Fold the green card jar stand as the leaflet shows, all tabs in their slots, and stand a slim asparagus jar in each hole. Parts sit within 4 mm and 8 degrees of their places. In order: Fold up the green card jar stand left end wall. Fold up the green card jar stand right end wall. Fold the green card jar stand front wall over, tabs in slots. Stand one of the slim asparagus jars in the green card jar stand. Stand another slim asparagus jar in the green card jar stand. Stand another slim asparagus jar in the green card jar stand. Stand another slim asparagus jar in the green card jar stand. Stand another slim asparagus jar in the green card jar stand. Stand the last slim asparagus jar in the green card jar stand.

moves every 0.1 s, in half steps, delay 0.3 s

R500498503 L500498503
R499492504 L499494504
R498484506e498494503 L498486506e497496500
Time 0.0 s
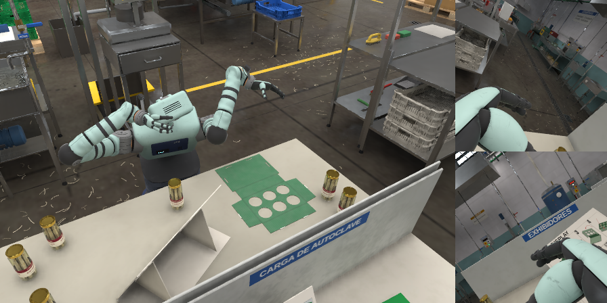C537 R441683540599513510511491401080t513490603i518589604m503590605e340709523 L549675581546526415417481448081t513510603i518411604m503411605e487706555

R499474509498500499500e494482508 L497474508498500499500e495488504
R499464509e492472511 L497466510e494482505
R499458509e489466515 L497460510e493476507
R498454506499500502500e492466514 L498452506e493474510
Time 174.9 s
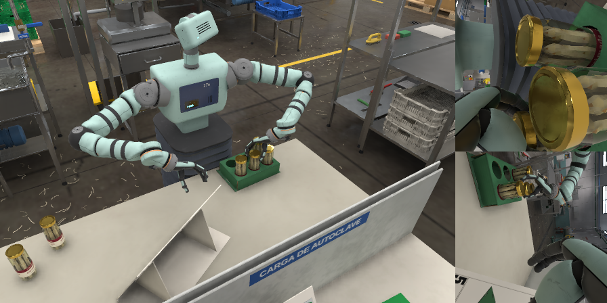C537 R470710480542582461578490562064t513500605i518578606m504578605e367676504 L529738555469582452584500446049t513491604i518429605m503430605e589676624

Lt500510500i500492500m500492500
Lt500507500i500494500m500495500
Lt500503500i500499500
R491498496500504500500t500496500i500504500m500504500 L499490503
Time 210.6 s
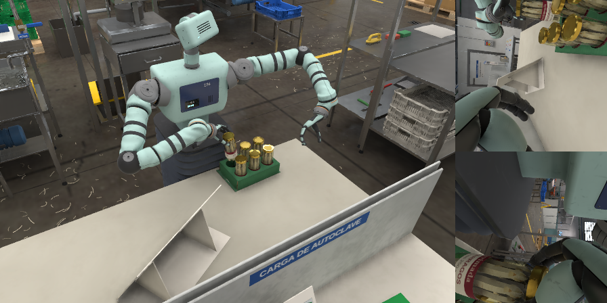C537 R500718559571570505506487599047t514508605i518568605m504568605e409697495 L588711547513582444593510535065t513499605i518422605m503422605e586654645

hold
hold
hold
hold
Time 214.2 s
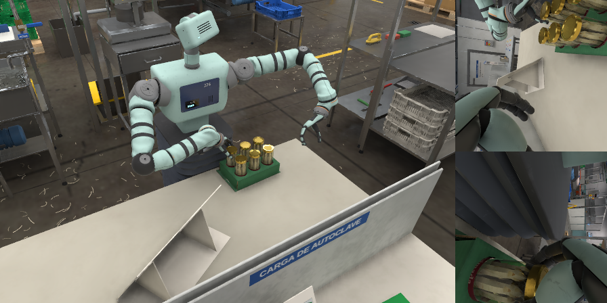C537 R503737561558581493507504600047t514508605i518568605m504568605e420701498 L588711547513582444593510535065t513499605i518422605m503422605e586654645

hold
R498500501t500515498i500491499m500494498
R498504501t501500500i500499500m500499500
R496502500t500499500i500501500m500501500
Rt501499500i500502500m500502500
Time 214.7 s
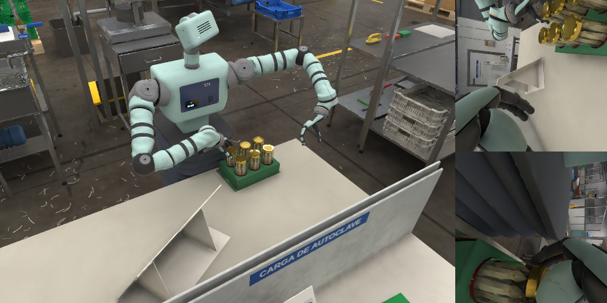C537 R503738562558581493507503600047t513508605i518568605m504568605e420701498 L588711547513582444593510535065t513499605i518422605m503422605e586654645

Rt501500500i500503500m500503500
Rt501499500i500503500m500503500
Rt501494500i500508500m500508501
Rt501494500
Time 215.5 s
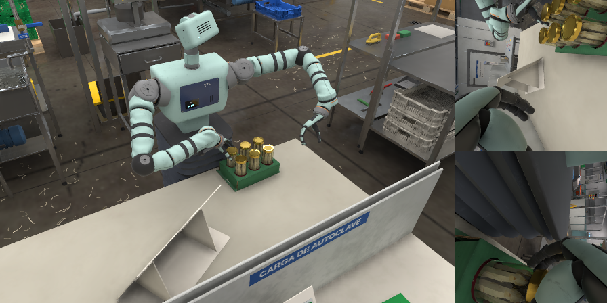C537 R503738562558581493507504600063t513500604i518576605m503575605e420702498 L588711547513582444593510535065t513499605i518422605m503422605e586654645

R493442497501502502500t500491499i500509500m500512500e505464482
R501432490503506501500t500492499i500508499e508464483
R511428479502510499500i500504499
R521428466502514499500
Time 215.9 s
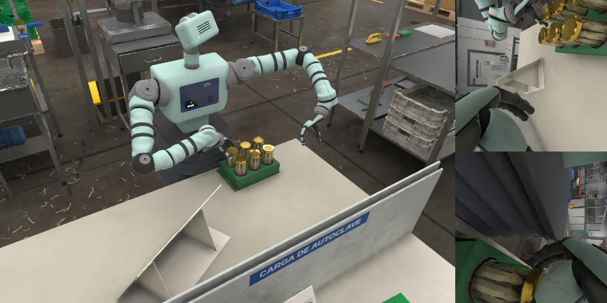C537 R503736561558581493507504600070t513497604i518581605m503580606e420700497 L588711547513582444593510535065t513499605i518422605m503422605e586654645

R528432454503518498500
R522442441503522498500
R511454431503522498500
R493472422502522496500
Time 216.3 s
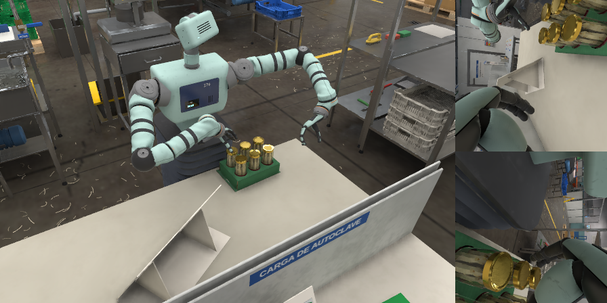C537 R506720557557582490514502599080t513490603i518587605m503589606e423691494 L588711547513582444593510535065t513499605i518422605m503422605e586654645

R479486414502524496500
R468492412503524498500
R461496411502522499500e426486502
R456498412502522499500e424484508
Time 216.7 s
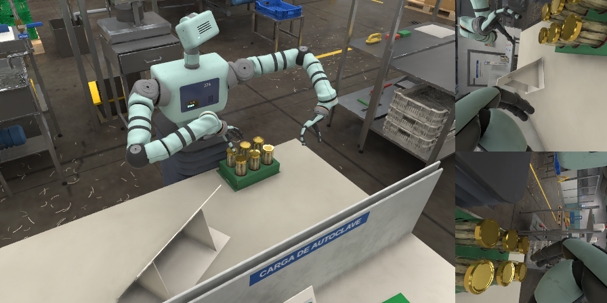C537 R509711541556581483530499595080t513490603i518587605m503590606e417687491 L588711547513582444593510535065t513499605i518422605m503422605e586654645

R451498415503522498500e423488513
R446498418503522498500
R443498420502524499500
R438498424502524499500
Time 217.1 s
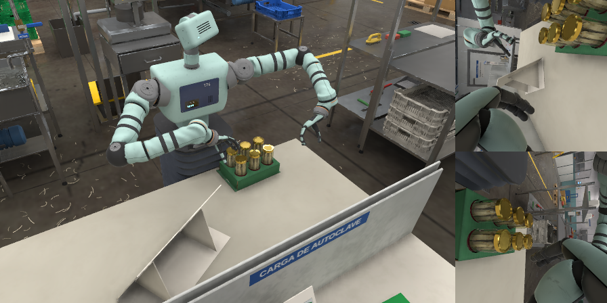C537 R502710521553581476547496588080t513490603i518587605m503590606e400684492 L588710547513582444593510535065t513499605i518422605m503422605e586654645

R432498427503522498500
R430498431504522500500
R430498431503524501500
R434498428502524499500
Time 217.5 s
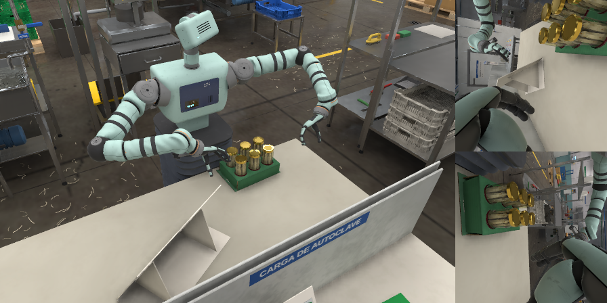C537 R489710502549581469561493579080t513490603i518587605m503590606e383681496 L588711547513582444593510535065t513499605i518422605m503422605e586654645

R440498431502520499500
R464498459502512499500
hold
R499498498
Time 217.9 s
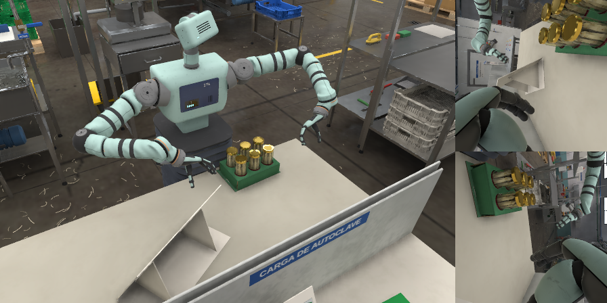C537 R475710485544582463574490567080t513490603i518587605m503590606e369677502 L588710547513582444593510535065t513499605i518422605m503422605e586654645

R499498503
R504498510t500502501i500498501m500497500
R525504536499490503500t500504501i500495500m500495499
R548510564499478503500t500504501
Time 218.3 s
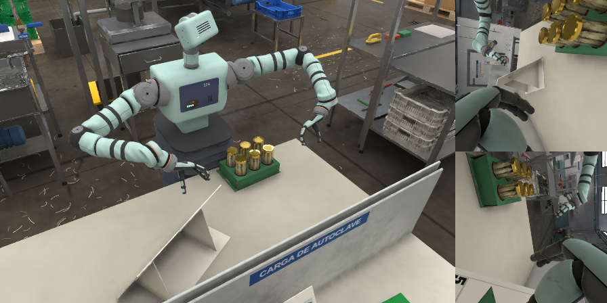C537 R470710479542582461577489562080t513490603i518587605m503590606e367676504 L588710547513582444593510535065t513499605i518422605m503422605e586654645

R561512578499474503500t500505501i500497500m500495500
R562512579499472503500i500499500
R562510579498472504500t500503500
R558510581498474504500t500501500i500498500
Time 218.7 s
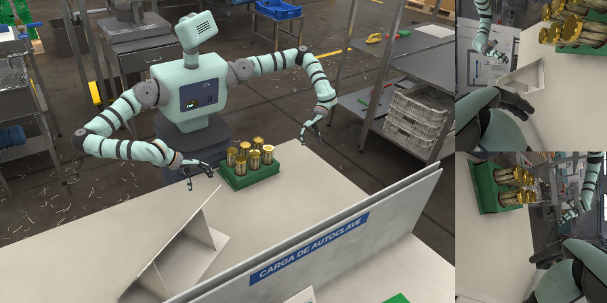C537 R476712487544582464572491569079t513492604i518582605m503585605e371678502 L588710547513582444593510535065t513499605i518422605m503422605e586654645

R551512584499474503500t500509502i500492501m500496500
R543512584500474500500t499500500i500499500m500499500
R530512590499472503500t500507501i500496501m500497500
R517510594499472503500t500497499i500505500m500501500
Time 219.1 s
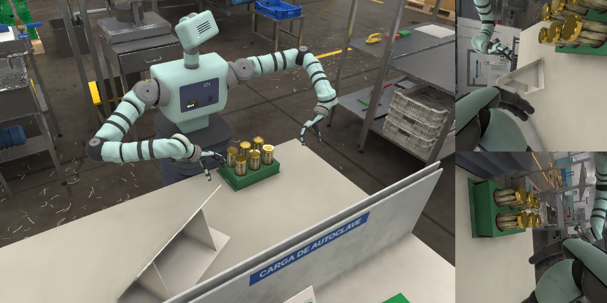C537 R490715505548583473557494582072t513497605i518581605m503582605e385684496 L588711547513582444593510535065t513499605i518422605m503422605e586654645

R506510596499474503500
R499512600499474503500i500504499m500502500
R496512602499472503500t500498499i500501499e548514498
R496512599499472503500e556512498
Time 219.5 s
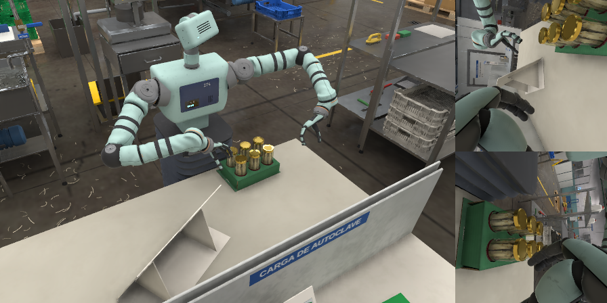C537 R497719525551584482539496592065t513501606i518578606m503580605e397688493 L588711547513582444593510535065t513499605i518422605m503422605e586654645

R496512599499474503500
R497510592499476503500
R496506557501484502500
hold
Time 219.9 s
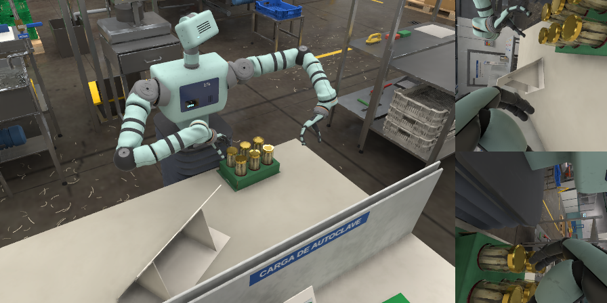C537 R496722548552585492519498598071t513497605i518581605m503582605e408692493 L588710547513582444593510535065t513499605i518422605m503422605e586654645

hold
R497496499
R500500500
R509520499
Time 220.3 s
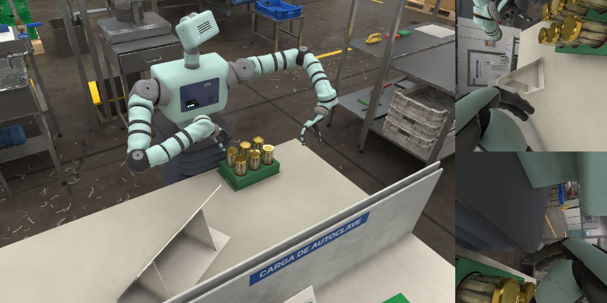C537 R496724561551586498508498600072t513497605i518582605m503582605e417695495 L588711547513582444593510535065t513499605i518422605m503422605e586654645

R516538499
R519542500
R519538500
R518536498
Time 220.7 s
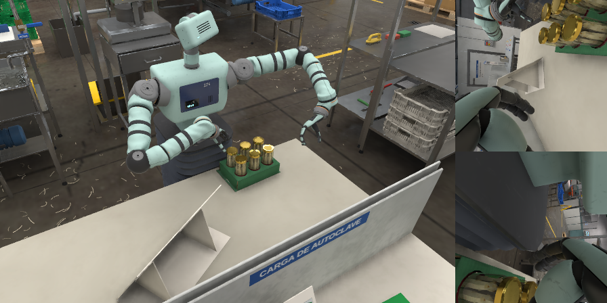C537 R497726560551586498508498600072t513497605i518582605m503582605e417696495 L588710547513582444593510535065t513499605i518422605m503422605e586654645

R516532499
R508518502
hold
R497498499
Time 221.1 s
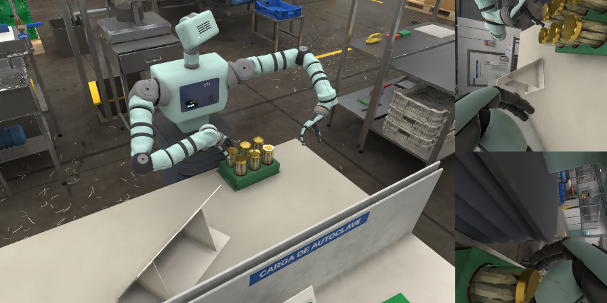C537 R502736560551586498508498600072t513497604i518582605m503582605e420701498 L588711547513582444593510535065t513499605i518422605m503422605e586654645

hold
Rt500503500i500497500m500497500
Rt500505500i500494500m500495500
hold
Rt500505500i500494500m500495500
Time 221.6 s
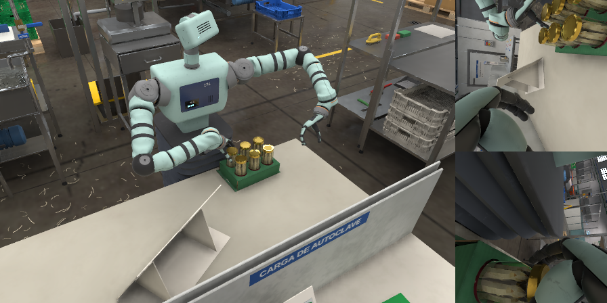C537 R503738560551586498508498600072t513497605i518582605m503582605e420702499 L588711547513582444593510535065t513499605i518422605m503422605e586654645

Rt500505500i500494500m500495500
Rt500505500i500494500m500495500
Rt500505500i500495500m500495500
Rt500504500i500499500m500495500
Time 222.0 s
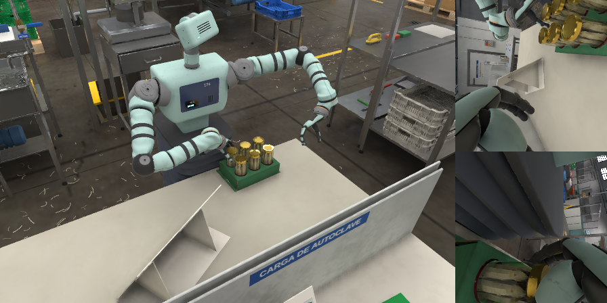C537 R503738560551586498508498600060t513503605i518575605m503576605e420702499 L588711547513582444593510535065t513499605i518422605m503422605e586654645

Rt500504500m500495500
Rt500501500i500499500m500499500
Rt500511500i500492500m500497500
Rt501521498i500485499m500494499
Rt502528495i500481498m500490498
hold
Rt502527494i499480497m500489498
hold
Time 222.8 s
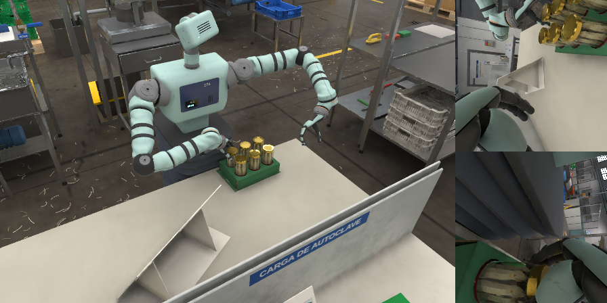C537 R503738560551586498508498600048t513510605i518570605m503570605e420702499 L588711547513582444593510535065t513499605i518422605m503422605e586654645

hold
R498492501m501490498
R497488502
R496490505
R495494508
R495498508
R495502503
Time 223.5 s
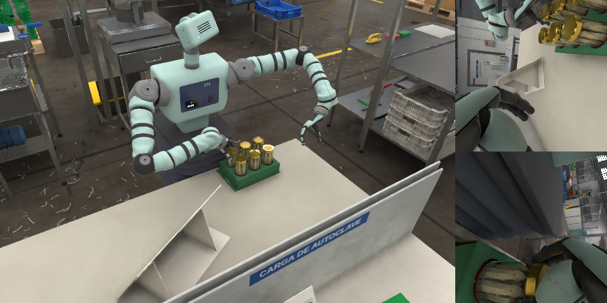C537 R503738560551586498508498600047t514510605i518570605m503570605e421702499 L588711547513582444593510535065t513499605i518422605m503422605e586654645

hold
hold
hold
R497500502t500514498i500490499m500495499
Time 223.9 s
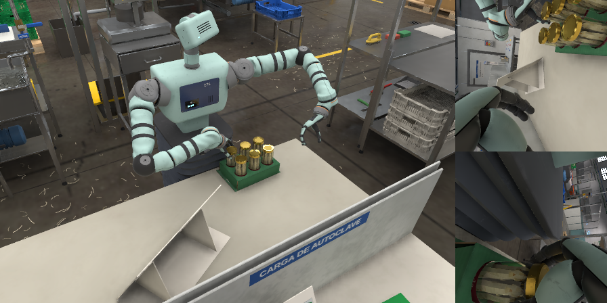C537 R503738561551586498508498600047t514510605i518570605m503570605e421703499 L588711547513582444593510535065t513499605i518422605m503422605e586654645

R497504502t500499500i500499500m500499500
Ri500501500m500501500
Rt501499500i500502500m500502500
Rt501499500i500502500m500503500
Rt501498500i500503500m500503500
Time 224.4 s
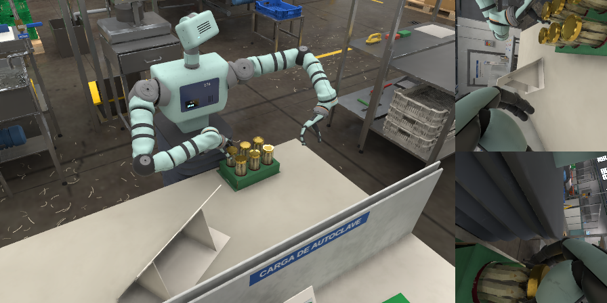C537 R503738561551586498508498600050t512508605i518570605m503570605e420703499 L588711547513582444593510535065t513499605i518422605m503422605e586654645

R497498499t501492500i500508500m501508500
Rt500493500
Rt500495500i500504500m500504500
R496484500t499496500i500503500m500503500e503486493
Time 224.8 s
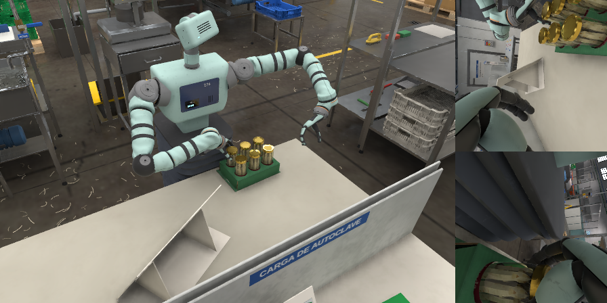C537 R503739561551586498508498600055t513506605i518573605m503574605e420703499 L588711547513582444593510535065t513499605i518422605m503422605e586654645

R493458500t499492500i500507500m500507500
R487438494500504500500t500490498i500508499m500510499
R483434485500508500500i500507499m500509500
R481438470501512497500t500496499
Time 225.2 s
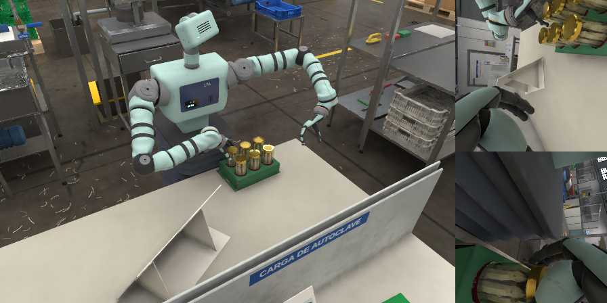C537 R503736561551586498508498600068t513499605i518580606m503580606e420702499 L588710547513582444593510535065t513499605i518422605m503422605e586654645

R475450452501518497500m500502500
R469462437501522497500t500499500
R464476424502524496500
R463486415502524496500
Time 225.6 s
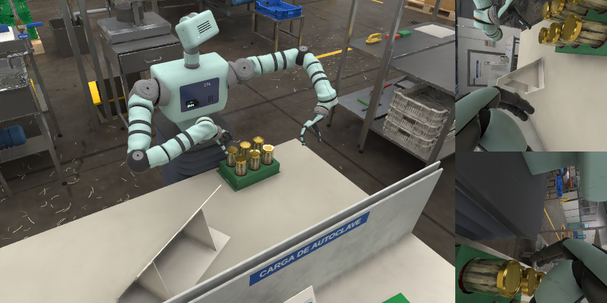C537 R499723555552585494515498599080t513490603i518587605m503590606e417695495 L588711547513582444593510535065t513499605i518422605m503422605e586654645

R462490413501524497500e414474507
R462490413501526497500e419470511
R462490413501526497500
R462490410501526497500
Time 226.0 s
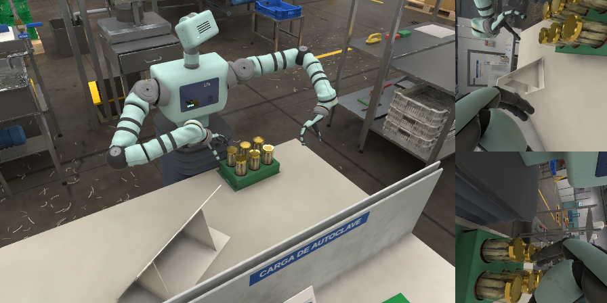C537 R492718537552584486533495594080t513490603i518588605m503590605e400691494 L588710547513582444593510535065t513499605i518422605m503422605e586654645

R461490411501526497500
R462488413501526497500
R462486413501526497500
R462486413499524498500
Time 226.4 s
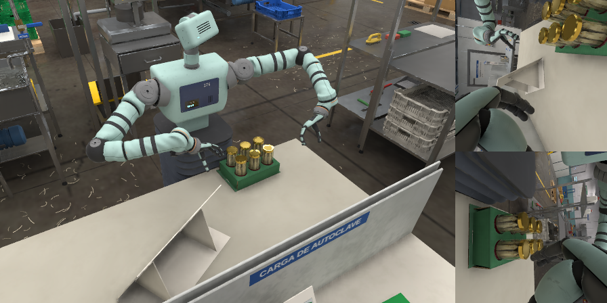C537 R485716517550584477551493586080t513490603i518588605m503590605e382684497 L588710547513582444593510535065t513499605i518422605m503422605e586654645

R464482414498524497500
R464480414500526496500
R463480415501526497500
R469484432501522497500
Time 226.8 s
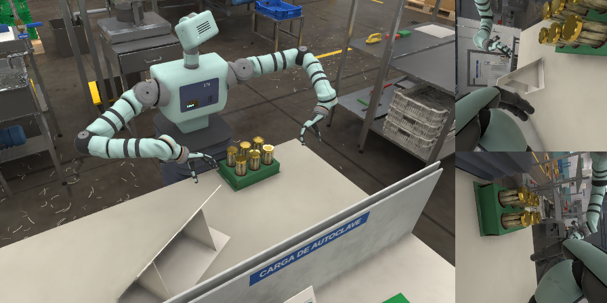C537 R477714497546583468566492575080t513490603i518588605m503590605e372679501 L588710547513582444593510535065t513499605i518422605m503422605e586654645

R484490467
R496496493
hold
hold
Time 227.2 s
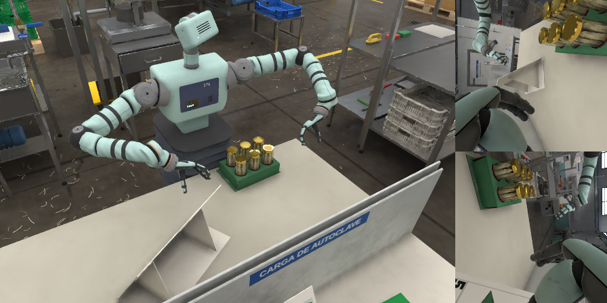C537 R470710480542582462577489562080t513490603i518588605m503590605e367676504 L588710547513582444593510535065t513499605i518422605m503422605e586654645

hold
hold
hold
R499498503
hold
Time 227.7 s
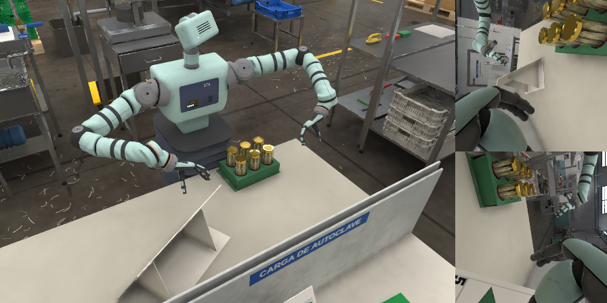C537 R470710480542582461577489562080t513490603i518588605m503590605e367676504 L588710547513582444593510535065t513499605i518422605m503422605e586654645

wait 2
Lt511494501i500494499m500498500
Lt535474496i501482494m500485500
Lt547452483i503470487m500467494
Lt537435467i504465479m500458486
Lt503432459i503477485m501468484
Lt487453470i502488490
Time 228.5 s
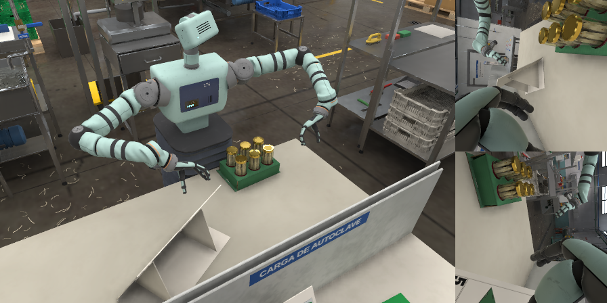C537 R471710480542582461577489562080t513490603i518588605m503590605e367676504 L588710547513582444593510535064t524494605i518416604m503419606e586654645

Lt486477485i501496496
Lt492495498i498504504m500503503
Lt497509506i493529519m499534516
Lt492521511i492558523m500573503
